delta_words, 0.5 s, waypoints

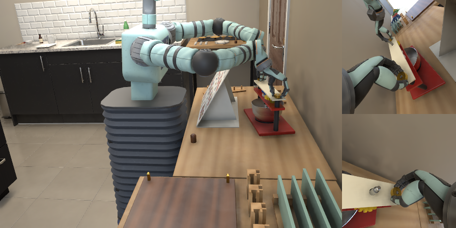R 399 431 1239, 0 100 0, 82 0 -57, 19, tips 11 24 104, 20 54 105, 5 56 105. L 395 432 1495, -1 100 0, -18 0 98, 19, tips 15 -25 104, 20 -58 105, 5 -57 105. Base. Camera 605, -3 36 93, 100 7 0

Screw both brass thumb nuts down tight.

R right 1 cw 28 close 16t506521492i498490497m500487495 L right 1 near 1 cw 28 close 16t497485495i499509498m500509497 B500500500
